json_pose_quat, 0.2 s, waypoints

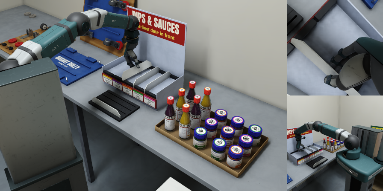R 266 -621 118, -58 -15 -80, 78 19 -60, 13, tips 15 33 125, 24 61 126, 6 61 125. Base. Camera -999 79 963, 70 -41 -58, -52 -85 -3
{"arm": {"position": [0.266, -0.621, 0.118], "rotation": [0.193, -0.585, -0.746, 0.251], "gripper": 0.013, "thumb": [0.015, 0.033, 0.125], "index": [0.024, 0.061, 0.126], "middle": [0.006, 0.061, 0.125]}, "base": [0.000, 0.000, 0.000]}

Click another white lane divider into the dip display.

{"arm": {"position": [0.268, -0.620, 0.119], "rotation": [0.193, -0.584, -0.748, 0.252], "gripper": 0.001, "thumb": [0.015, 0.039, 0.125], "index": [0.024, 0.054, 0.126], "middle": [0.006, 0.056, 0.125]}, "base": [0.000, 0.000, -0.001]}
